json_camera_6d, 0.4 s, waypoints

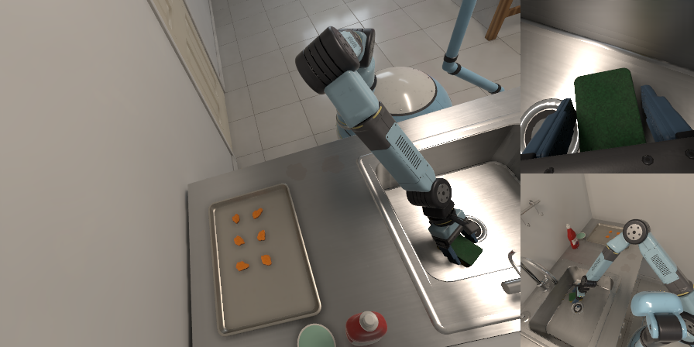R 588 219 841, 60 75 27, -72 65 -22, 78. Camera 1703, -24 -54 -81
{"arm": {"position": [0.588, 0.219, 0.841], "rotation": [0.340, 0.063, -0.938, -0.724, 0.654, -0.219], "gripper": 0.078}}

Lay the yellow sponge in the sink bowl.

{"arm": {"position": [0.572, 0.188, 0.812], "rotation": [0.343, 0.063, -0.937, -0.723, 0.654, -0.221], "gripper": 0.094}}
